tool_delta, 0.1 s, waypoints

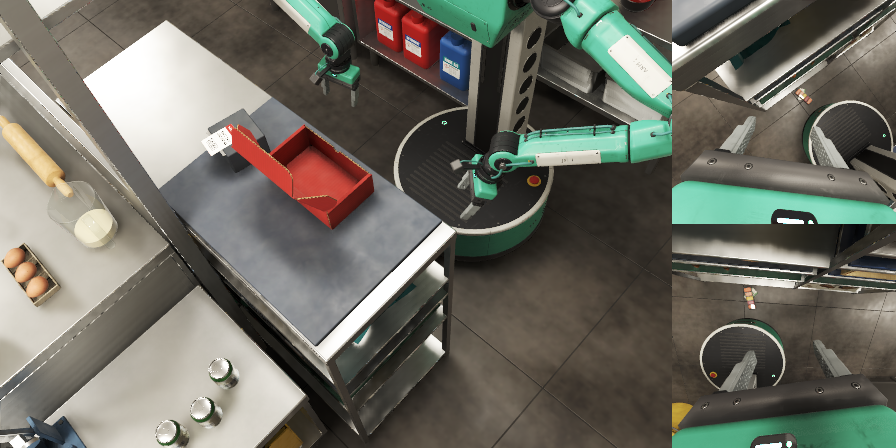R -173 1336 1236, -9 100 1, -85 -8 52, 84. L 140 1338 849, -40 92 0, 3 1 100, 81. Base. Camera 2161, -12 85 51, 99 14 0

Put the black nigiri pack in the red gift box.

R499497529500500501500 L489501527500500501500 B501499500
